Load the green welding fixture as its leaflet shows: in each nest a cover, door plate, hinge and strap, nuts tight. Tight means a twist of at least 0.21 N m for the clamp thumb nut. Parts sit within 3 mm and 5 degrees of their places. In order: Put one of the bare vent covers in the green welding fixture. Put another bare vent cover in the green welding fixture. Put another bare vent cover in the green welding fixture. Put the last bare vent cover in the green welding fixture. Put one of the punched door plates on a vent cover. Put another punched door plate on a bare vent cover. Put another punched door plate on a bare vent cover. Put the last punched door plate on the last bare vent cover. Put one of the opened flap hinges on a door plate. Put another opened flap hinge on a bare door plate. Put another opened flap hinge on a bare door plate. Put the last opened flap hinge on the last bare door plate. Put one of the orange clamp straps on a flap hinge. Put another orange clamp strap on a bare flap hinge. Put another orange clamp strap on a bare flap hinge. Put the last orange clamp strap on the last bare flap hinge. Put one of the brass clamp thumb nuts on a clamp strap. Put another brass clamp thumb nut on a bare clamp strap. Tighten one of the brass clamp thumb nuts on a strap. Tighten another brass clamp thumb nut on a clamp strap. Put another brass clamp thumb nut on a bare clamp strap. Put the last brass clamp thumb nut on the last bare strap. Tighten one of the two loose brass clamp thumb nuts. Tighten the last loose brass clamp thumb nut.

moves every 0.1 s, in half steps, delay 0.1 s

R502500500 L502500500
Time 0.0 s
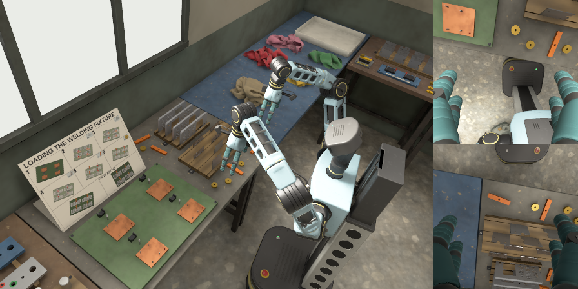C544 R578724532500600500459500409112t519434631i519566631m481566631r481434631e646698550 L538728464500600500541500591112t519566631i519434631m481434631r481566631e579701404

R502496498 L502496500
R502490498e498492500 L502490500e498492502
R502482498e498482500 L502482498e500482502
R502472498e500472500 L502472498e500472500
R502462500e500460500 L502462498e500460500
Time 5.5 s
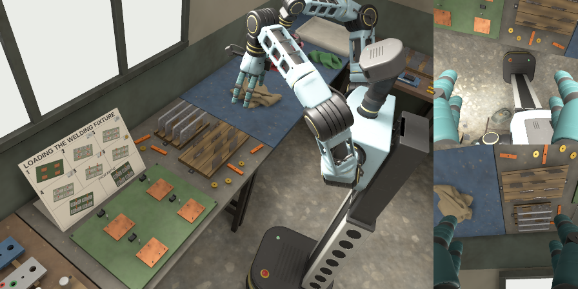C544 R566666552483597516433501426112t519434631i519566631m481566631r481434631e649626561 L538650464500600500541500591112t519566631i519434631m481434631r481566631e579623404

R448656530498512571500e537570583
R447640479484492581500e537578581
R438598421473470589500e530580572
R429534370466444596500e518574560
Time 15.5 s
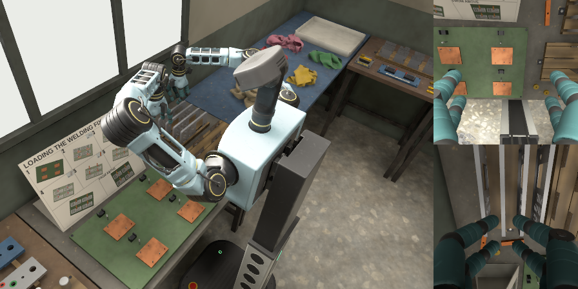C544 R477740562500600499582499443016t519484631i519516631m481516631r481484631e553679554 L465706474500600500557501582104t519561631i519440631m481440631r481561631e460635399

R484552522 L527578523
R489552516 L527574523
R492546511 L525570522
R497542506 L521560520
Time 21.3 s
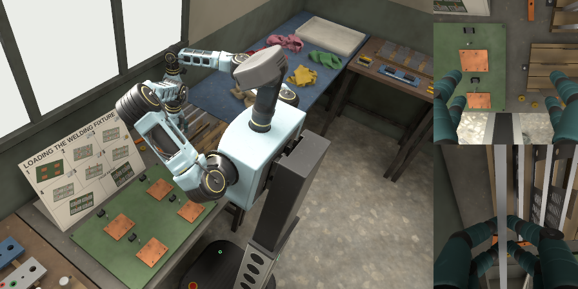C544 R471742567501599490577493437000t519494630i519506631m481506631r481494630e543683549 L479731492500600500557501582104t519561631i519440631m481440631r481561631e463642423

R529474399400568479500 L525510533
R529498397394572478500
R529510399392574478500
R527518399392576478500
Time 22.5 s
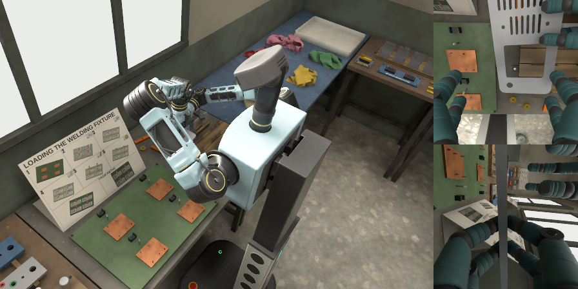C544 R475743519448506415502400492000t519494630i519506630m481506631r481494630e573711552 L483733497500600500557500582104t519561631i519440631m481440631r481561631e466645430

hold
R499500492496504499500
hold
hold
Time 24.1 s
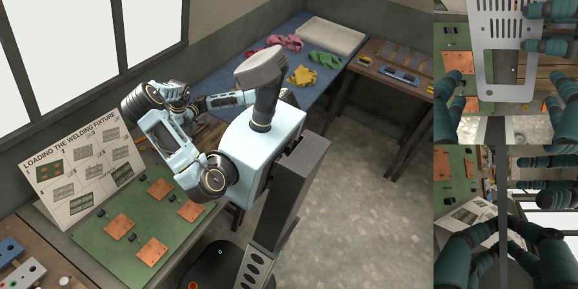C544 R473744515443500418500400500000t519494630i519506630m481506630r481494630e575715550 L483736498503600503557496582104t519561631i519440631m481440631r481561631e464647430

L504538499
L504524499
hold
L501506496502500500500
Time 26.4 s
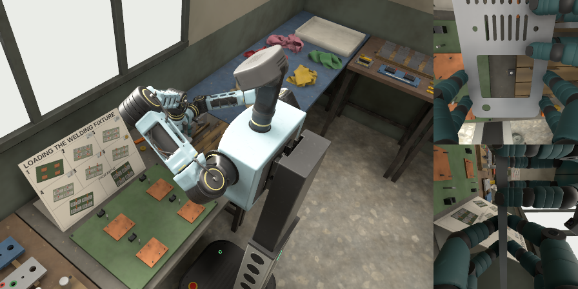C544 R473744515443500418500400500001t519492630i519508631m481508631r481491631e575715550 L483743498505600505557492582085t519550632i519449632m481449632r481551632e462650431

Rt500495500r500495500
hold
R504500503t500500501 L496498489
R511502510 L486498473
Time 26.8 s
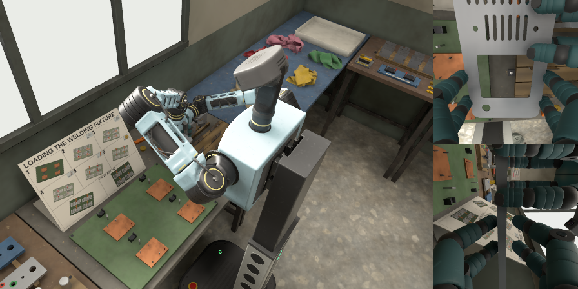C544 R473744515443500418500400500016t519484630i519516631m481516631r481484631e575715550 L483743498506600505557492582085t519551632i519449632m481449632r481551632e462650431

R520504528502498500500 L470498448500492500500
R533502546506496501500 L453500419500478500500e480472438
R539498567521484506500 L439502392498460502500e479464419
R540494586547466510500 L430506373498442502500e469474397
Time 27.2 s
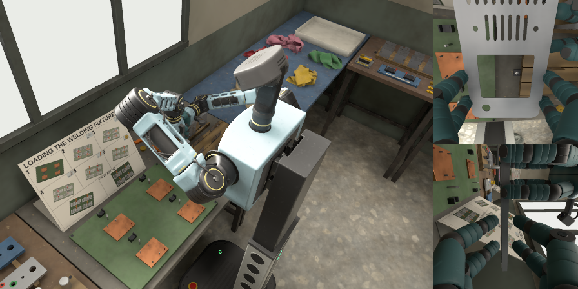C544 R476745518444501417500400499016t519484631i519516631m481516631r481484631e576714550 L479743493505600506554492584085t519551632i519449632m481449632r481551632e460648426

R535492595571448514500 L426510362496428501500e454500377
R524490595586438517500 L425516356496416501500e443530357
R516490588592434518500 L425522354494408501500e443556344
R511490581597432516500 L425528354494402501500e451580336
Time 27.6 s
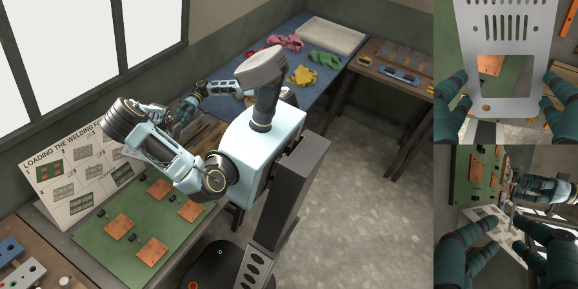C544 R482745533464528411512407466016t519484631i519516631m481516631r481484631e568705554 L466745471503600506518494598085t519550632i519449632m481449632r481551632e451648402

R509490577597432516500 L427534356492400501500e463600332
R510492575599432517500 L429544358492400501500e482616331
R508496574599430517500 L430556360492402501500e502624342
R508500574598430519500 L433570365492404501500e521628353
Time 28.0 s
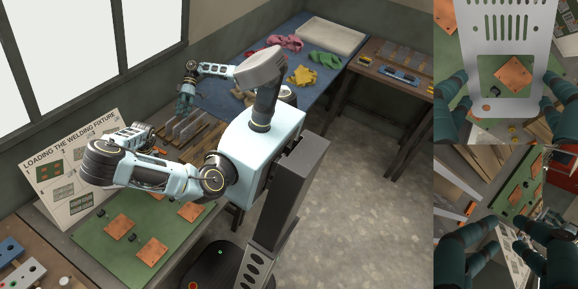C544 R484745544487563423534430437016t519484631i519516631m481516631r481484631e561697554 L456749452501600504473496596085t519550632i519449632m481449632r481551632e446659382

R507504576598430519500 L438588376492410499500e530616381
R507512580596430518500 L446608389492418499500e528596416
R505528576590436517500e503472507 L459616416494434501500e520574455
R505548564581444516500e517484507 L477612445496454501500
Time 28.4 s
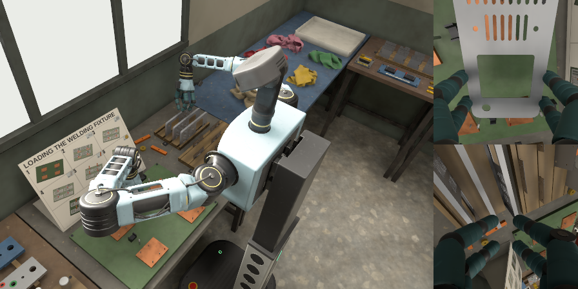C544 R486746556501592462563470429016t519484631i519516631m481516631r481484631e559689555 L446762434501600502431499573085t519550632i519449632m481449632r481551632e449678362

R505552545561456512500 L489588470496472501500
L496556485498486502500
R502518512
R501506504508494501500
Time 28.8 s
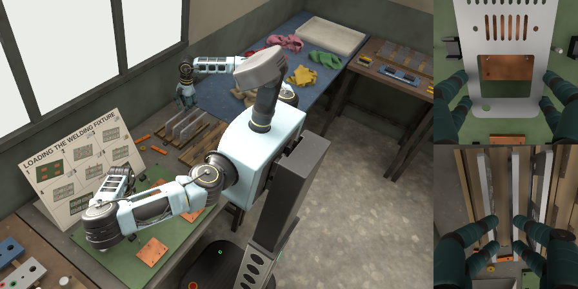C544 R486753565501600496581498441016t519484631i519516631m481516631r481484631e561687556 L443777427502600500418501558085t519551632i519449632m481449632r481551632e450685360

R502502500
hold
L502498500
hold
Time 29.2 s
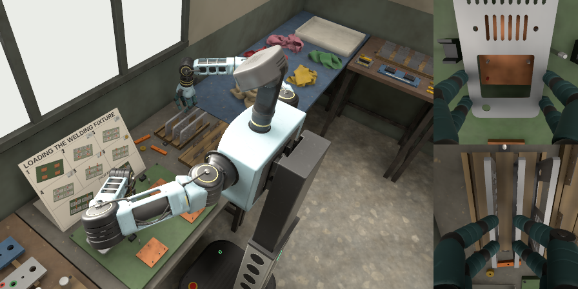C544 R486754566500600500582500443016t519484631i519516631m481516631r481484631e562687556 L443778427501600500418501557085t519551632i519449632m481449632r481551632e450685360

hold
R506500501 L502498502
R506500503
L502496502
hold
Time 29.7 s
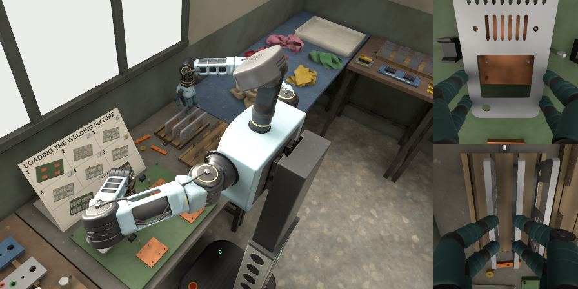C544 R486754566500600500582500443016t519484631i519516631m481516631r481484631e562687556 L442778427501600500418501557085t519551632i519449632m481449632r481551632e450685361

hold
hold
R488510508 L502504498498502502500
R475522516 L500508498497502504500
R470540519 L500516500
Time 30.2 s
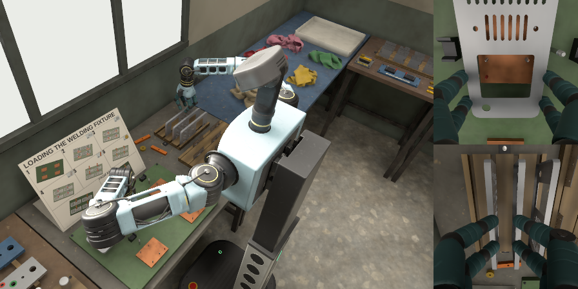C544 R486755567500600500582500443016t519484631i519516631m481516631r481484631e561687556 L443778427501600500418501557085t519551632i519449632m481449632r481551632e450685361

R475552516 L500520500
R486558510 L500522500
R495556505502500502500 L502522498
R504544501
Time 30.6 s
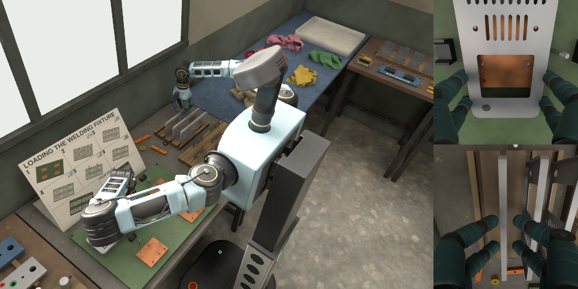C544 R482762569501600499582499443016t519484631i519516631m481516631r481484631e556691554 L442781427500600499418500557085t519550632i519449632m481449632r481551632e449686362

R509532497
R509520495 L502502498
hold
hold
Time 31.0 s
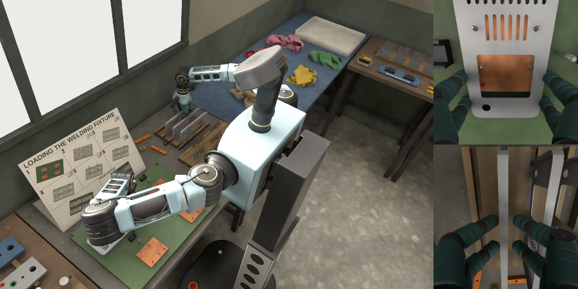C544 R482768569500600500582500443016t519484631i519516631m481516631r481484631e555693553 L442783427500600499418500557085t519551632i519449632m481449632r481551632e449687363

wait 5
L502500498
hold
hold
Rt500506500i500496500m500495500r500504500 Lt500489501i500518501m500517501r500483501
Lt500499500i500499500m500499500r500499500
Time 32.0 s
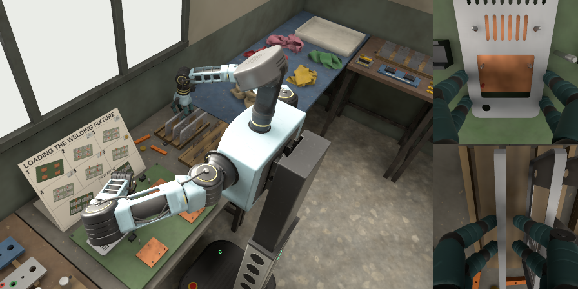C544 R483768569500600500582500443016t519484631i519516631m481516631r481484631e556694554 L442783427499600500418500557085t519551632i519449632m481449632r481551632e449687363

Rt500506500i500496500m500495500r500504500 Lt500502500i500498500m500498500r500502500
Rt500506500i500496501m500495500r500504501 Lt500504500i500497500m500497500r500504500
Rt500506500i500496500m500495500r500504500 Lt500503500
Ri500495500m500495500r500505500
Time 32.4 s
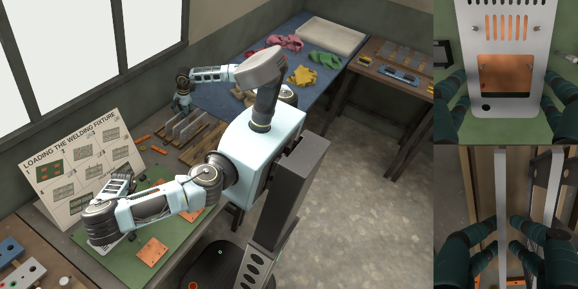C544 R483768569500600500582500443004t519491631i519512631m481511631r481488631e556694554 L442783427499600499418500558091t519553631i519446632m481446632r481553632e449687363

Rt500501500i500495500m500495500r500506500
Ri500495500m500500499
Rt500506497i500495498m500494497r500504498
Rt500513494i500487493m500485492r500513493
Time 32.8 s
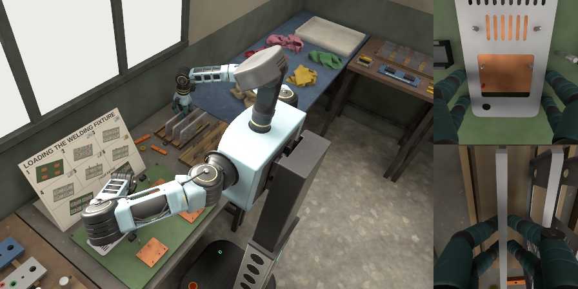C544 R483768569500600500582500443000t519494632i519508632m481508631r481493632e556693554 L442783427499600499418500557094t519555631i519445632m481445632r481555632e449687363

Rt500517491i500479487m500477487r500520487
Rt500517491i500478486m500476486r500521487
Ri500478487r500520488 Lr500500501
Rm500477487
hold
R502496498
R500494498
hold
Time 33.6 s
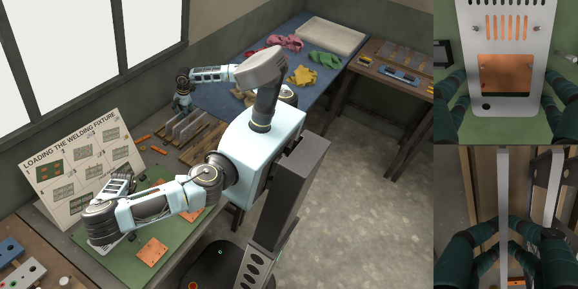C544 R483769569500600500583500444000t519496631i519507631m481507631r481495630e556694554 L442783427499600499418500557094t519555631i519445632m481445632r481555633e449687363

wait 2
Lr500500499
hold
R502494498 L502496498t500504500i500496500m500496500r500505499
R502472498 L502476498t500505500m500495500r500507499
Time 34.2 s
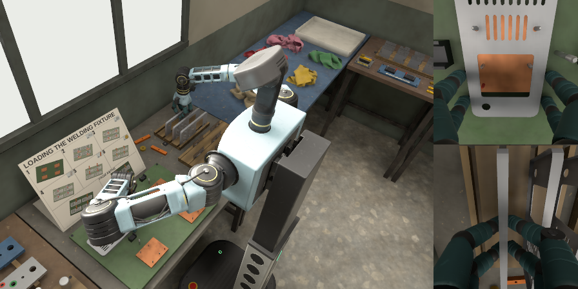C544 R482768569500600500583500444000t519496631i519507631m481507631r481495630e555693554 L442783427499600499418500557094t519555631i519445632m481445632r481555632e449687363

R502442500 L502448500500502500500i500496500r500508499
R502404500 L507414507500512500500t500502500r500503500
R505372497498502500500 L511388518500524500500r500500499e507468483
R513358482484512497500 L526380539500538500500r500498500
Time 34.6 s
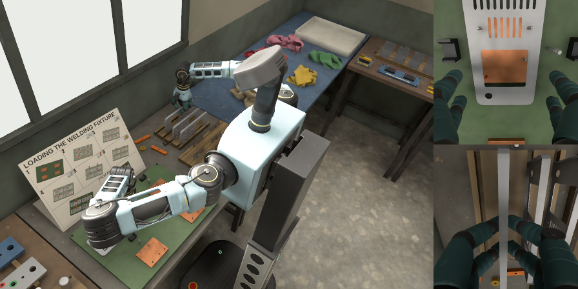C544 R482759569499600500582501443000t519496631i519507631m481507631r481495630e557691554 L443775428499600499420500560104t519560631i519440632m481440632r481562631e450685361

R524362464469524493500 L536380561500550500500
R542390434445538489500 L547392581500562500500e472458558
R556424406428550484500 L555402594498570498500
R566458387414560481500 L563414606498576498500
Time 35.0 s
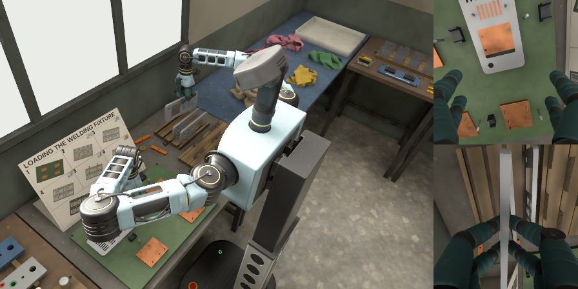C544 R486740563501599484574488434000t519496631i519507631m481507631r481495630e560684556 L448757437499600500438499578104t519560631i519440632m481440632r481561631e449680362

R569482380406566480500e573532512 L566424613498580498500
R567498379402568479500e582542510 L571434618500584498500
R563508381400568479500e595544504 L573440620502586498500
R561514380398570479500e602546499 L573446622502584498500
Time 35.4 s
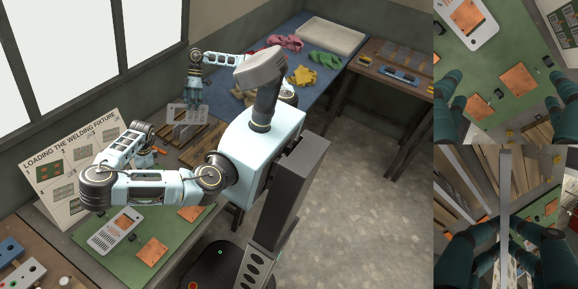C544 R496737541493577436544445429000t519496631i519507631m481507631r481495630e574689558 L459745456499600499481501598104t519560631i519440632m481440632r481561631e443672384

R557520378398570479500t500515492i500477486e609540492 L573452622502584498500
R554526371398570479500 L574458624502580498500
R549528364400570479500 L574462626502578498500
R540530357404568480500 L574464626502570500500
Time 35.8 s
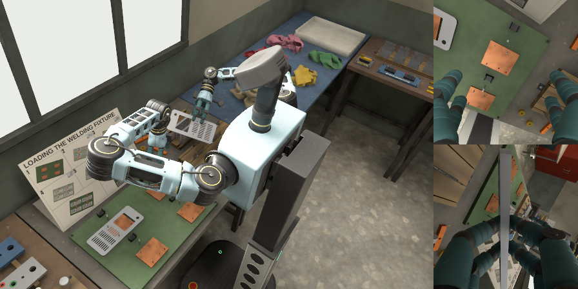C544 R502739524474543413519414452000t519496631i519507631m481506631r481495630e587694557 L468739473500600499519501598104t519560631i519440632m481440632r481561631e443669399

R527530352412564481500 L572468624502564500500
R505526363430550484500 L568474613502552498500
R487520382449536487500 L559480595502540498500
R483512418471522491500 L540488564502526498500
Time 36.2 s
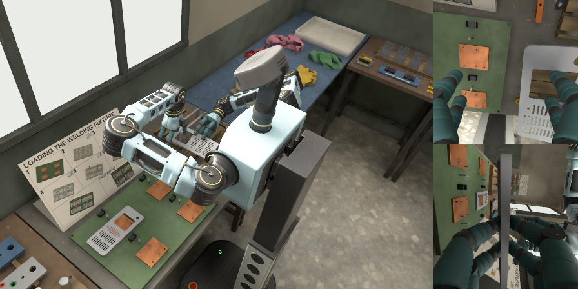C544 R505743503449507414503400491000t519496631i519507631m481506631r481495630e598699553 L480734491500600499550501587104t519560631i519440632m481440632r481561631e448668420

R488506451 L521492534
L508496513
hold
hold
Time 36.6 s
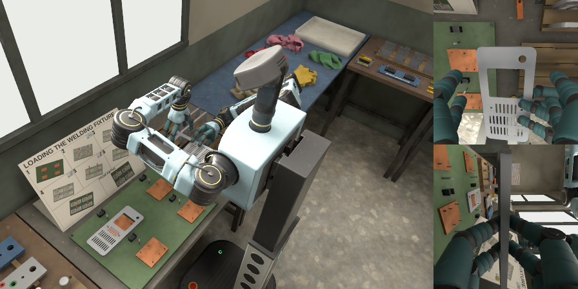C544 R502744495443501418500400500000t519496631i519507631m481506631r481495630e598703552 L483733497500600499557501582104t519560631i519440632m481440632r481561631e452669428

hold
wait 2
R499500496 L499500496
L499500494
R499500496
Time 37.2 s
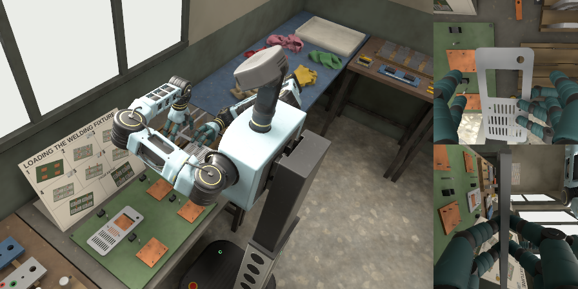C544 R502744495443501418499400500000t519496631i519507631m481506631r481495630e598703552 L483733498500600500557500582104t519560631i519440632m481440632r481561631e452669428

L499500496
hold
hold
L495514493507498493500
L491530490512496488500
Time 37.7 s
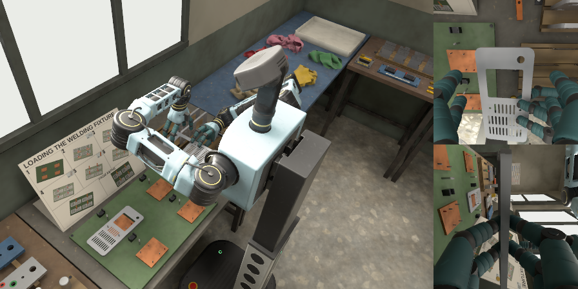C544 R502744495443501418499400500000t519496631i519507631m481506631r481495630e598703552 L483733498500600500557500582104t519560631i519440632m481440632r481561631e452669428

L491546490513496484500
L495552491511496486500e484530477
R501498496500500502500 L499550496
L504542499505498495500
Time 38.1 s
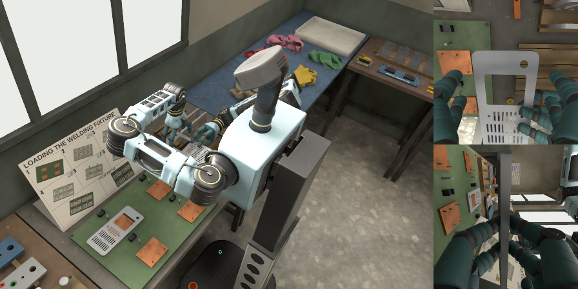C544 R502744495443501418499400500000t519496631i519507631m481506631r481495630e598703552 L482738497507600505555492583104t519560631i519440632m481440632r481561631e449673424

Ri500476485r500519489 L504528499
hold
hold
hold
